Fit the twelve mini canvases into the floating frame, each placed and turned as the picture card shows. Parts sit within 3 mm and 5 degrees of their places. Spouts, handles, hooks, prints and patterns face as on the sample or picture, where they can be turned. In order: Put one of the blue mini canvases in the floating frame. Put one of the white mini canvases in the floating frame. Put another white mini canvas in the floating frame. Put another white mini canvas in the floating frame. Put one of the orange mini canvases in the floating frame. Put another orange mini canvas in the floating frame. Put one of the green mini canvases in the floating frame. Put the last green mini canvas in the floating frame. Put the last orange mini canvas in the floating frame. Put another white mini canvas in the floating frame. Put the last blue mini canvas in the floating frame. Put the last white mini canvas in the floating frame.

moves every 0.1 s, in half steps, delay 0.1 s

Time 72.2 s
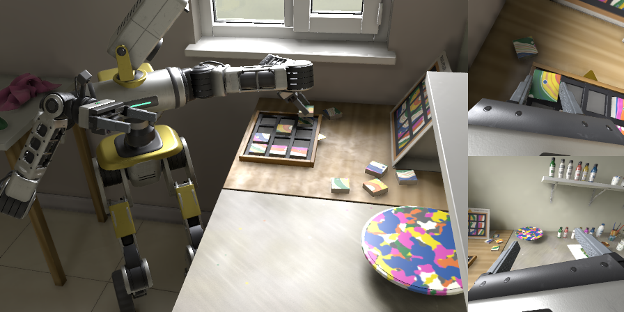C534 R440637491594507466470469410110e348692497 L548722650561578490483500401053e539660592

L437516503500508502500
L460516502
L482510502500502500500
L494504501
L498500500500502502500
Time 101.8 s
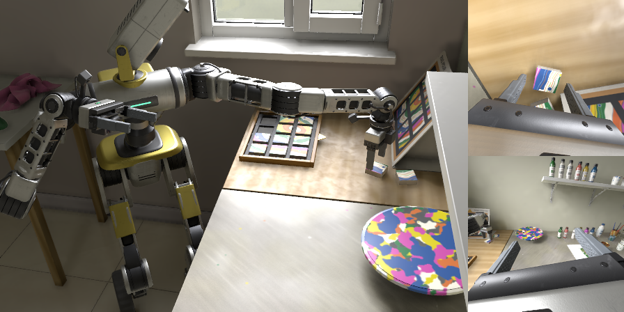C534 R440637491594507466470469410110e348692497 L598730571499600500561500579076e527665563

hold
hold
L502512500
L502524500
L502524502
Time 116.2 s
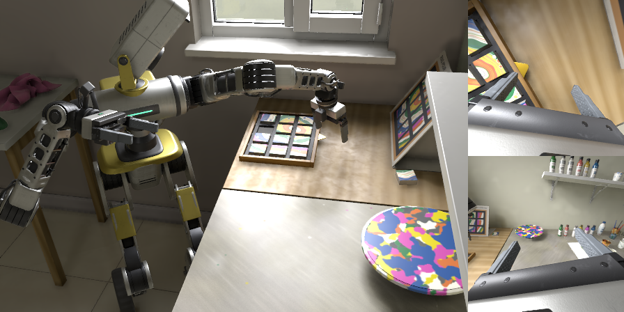C534 R440644491594507466470469410110e348699497 L568722604518597513560500420107e507642552

L526502449505520494500
L536502432505528492500
L542502416505532491500
L544502412505534491500
L546504409503536488500
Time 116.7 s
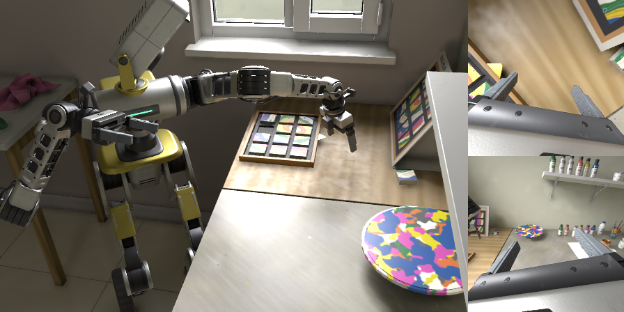C534 R440644491594507466470469410110e348699497 L577722587528595512540500408107e502645547

L546502409503536488500
L548502413503534488500
L551502417501534490500
L558502428499528490500
L567502439499522492500
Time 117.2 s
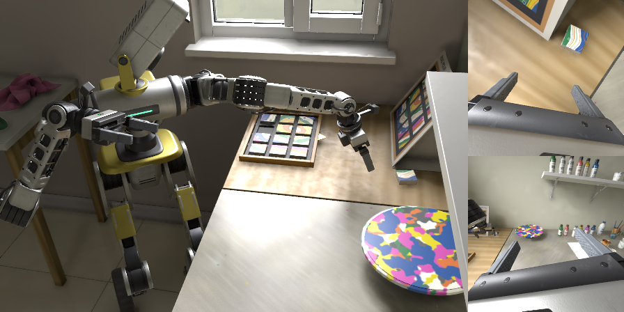C534 R440644491594507466470469410110e348699497 L590723564539592504509500400107e503650545

L578504454501518494500
L584506469500512496500
L584512483498506498500
L582520491498502498500
R500500500 L563524497
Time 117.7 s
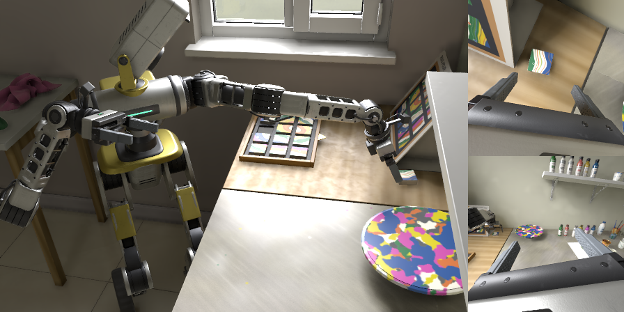C534 R440645491594507466470469410110e348699497 L611725554543590499497500400107e519663554

L540524500
L520514502
hold
hold
L500500500
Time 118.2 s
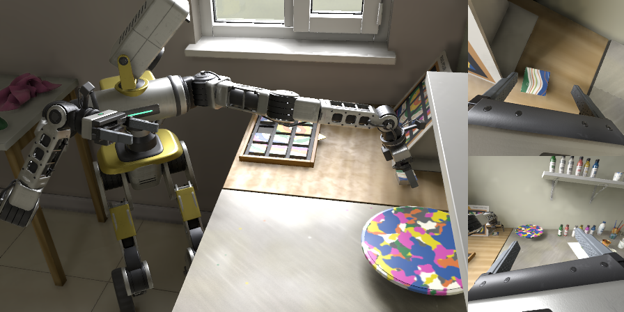C534 R440644491594507466470469410110e348699497 L619729554544590499497500400107e524668559

L500502500
L502512500
L502524500
L502524500
L500518502
L500510502
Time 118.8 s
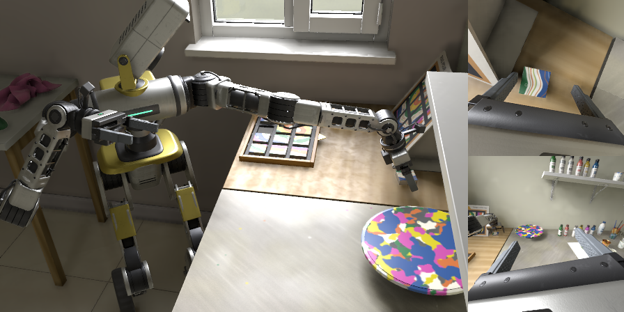C534 R440644491594507466470469410110e348699497 L619733553544590499497500400107e524671559

L500506500
hold
L500502500
L500502500500500500460
L500500500500500500460
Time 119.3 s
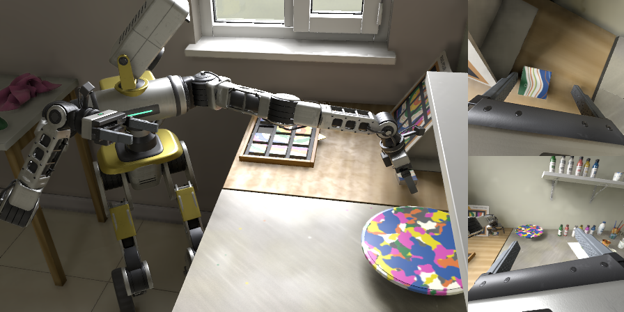C534 R440644491594507466470469410110e348699497 L619734554544590499497500400106e525671559

L500500500500500500460
L500500500500500500483
hold
hold
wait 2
L500482500
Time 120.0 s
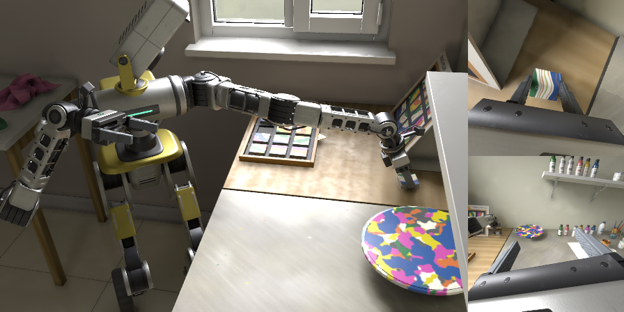C534 R440644491594507466470469410110e348699497 L619734554544590499497500400053e525671559

L498464500
L488454501
L474458501
L447468502
L425478506500502500500
